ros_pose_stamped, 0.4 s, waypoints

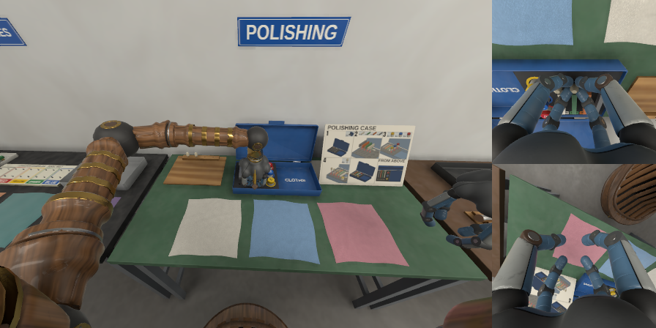R 359 -530 1079, 0 0 -100, 34 94 0, 50, tips 0 -35 179, 34 0 179, 0 34 179, -34 0 179. L 655 -15 912, 20 0 -98, -69 71 -14, 13, tips 0 16 179, 16 0 179, 0 -17 179, -18 1 178. Base. Camera 119 0 1494, 75 3 -66, 4 -100 0
right_pose: {position: {x: 0.3588, y: -0.5298, z: 1.0791}, orientation: {x: 0.174, y: 0.985, z: 0.000, w: 0.000}}
right_gripper: {position: 0.0496}
right_thumb: {thumb_x: 0.0000, thumb_y: -0.0351, thumb_z: 0.1791}
right_index: {index_x: 0.0341, index_y: 0.0000, index_z: 0.1789}
right_middle: {middle_x: 0.0000, middle_y: 0.0341, middle_z: 0.1789}
right_ring: {ring_x: -0.0341, ring_y: 0.0000, ring_z: 0.1789}
left_pose: {position: {x: 0.6553, y: -0.0146, z: 0.9117}, orientation: {x: -0.381, y: 0.919, z: -0.038, w: 0.095}}
left_gripper: {position: 0.0135}
left_thumb: {thumb_x: 0.0000, thumb_y: 0.0163, thumb_z: 0.1788}
left_index: {index_x: 0.0157, index_y: 0.0003, index_z: 0.1792}
left_middle: {middle_x: 0.0002, middle_y: -0.0167, middle_z: 0.1792}
left_ring: {ring_x: -0.0184, ring_y: 0.0005, ring_z: 0.1783}
base: {forward: 0.0000, left: 0.0000, turn_left: 0.000}

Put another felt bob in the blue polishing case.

right_pose: {position: {x: 0.3591, y: -0.5298, z: 1.0791}, orientation: {x: 0.174, y: 0.985, z: 0.000, w: 0.000}}
right_gripper: {position: 0.0498}
right_index: {index_x: 0.0345, index_y: 0.0000, index_z: 0.1791}
right_middle: {middle_x: 0.0000, middle_y: 0.0345, middle_z: 0.1790}
right_ring: {ring_x: -0.0345, ring_y: 0.0000, ring_z: 0.1790}
left_pose: {position: {x: 0.6554, y: -0.0146, z: 0.9106}, orientation: {x: -0.381, y: 0.919, z: -0.038, w: 0.096}}
left_gripper: {position: 0.0241}
left_thumb: {thumb_x: 0.0000, thumb_y: 0.0227, thumb_z: 0.1789}
left_index: {index_x: 0.0229, index_y: 0.0003, index_z: 0.1792}
left_middle: {middle_x: 0.0002, middle_y: -0.0232, middle_z: 0.1793}
left_ring: {ring_x: -0.0247, ring_y: 0.0005, ring_z: 0.1784}
base: {forward: -0.0001, left: 0.0000, turn_left: 0.000}
